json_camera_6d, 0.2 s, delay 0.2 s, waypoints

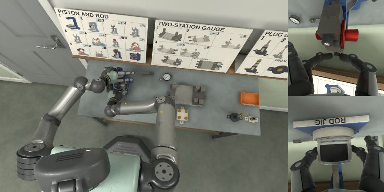R -169 -74 1319, 11 -70 71, -99 -12 4, 77, tips 0 -52 145, 23 78 145, 0 43 145, -23 77 145. L -156 -156 1173, 32 -45 83, -92 -34 17, 15, tips 0 17 129, 23 -102 130, 0 -15 131, -23 -103 129. Base. Camera 1307, 0 -27 -96
{"right": {"position": [-0.169, -0.074, 1.319], "rotation": [-0.059, 0.708, 0.704, -0.992, -0.118, 0.035], "gripper": 0.077, "thumb": [0.000, -0.052, 0.145], "index": [0.023, 0.078, 0.145], "middle": [0.000, 0.043, 0.145], "ring": [-0.023, 0.077, 0.145]}, "left": {"position": [-0.156, -0.156, 1.173], "rotation": [-0.211, 0.824, 0.526, -0.924, -0.344, 0.168], "gripper": 0.015, "thumb": [0.000, 0.017, 0.129], "index": [0.023, -0.102, 0.130], "middle": [0.000, -0.015, 0.131], "ring": [-0.023, -0.103, 0.129]}, "base": [0.000, 0.000, 0.000]}

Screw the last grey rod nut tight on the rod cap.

{"right": {"position": [-0.169, -0.075, 1.318], "rotation": [-0.059, 0.709, 0.703, -0.992, -0.117, 0.035], "gripper": 0.063, "thumb": [0.000, -0.038, 0.144], "index": [0.023, 0.078, 0.145], "middle": [0.000, 0.022, 0.141], "ring": [-0.023, 0.078, 0.145]}, "left": {"position": [-0.155, -0.155, 1.172], "rotation": [0.060, 0.848, 0.526, -0.998, 0.031, 0.063], "gripper": 0.014, "thumb": [0.000, 0.017, 0.129], "index": [0.023, -0.103, 0.128], "middle": [0.000, -0.016, 0.131], "ring": [-0.023, -0.103, 0.130]}, "base": [0.000, 0.000, 0.000]}
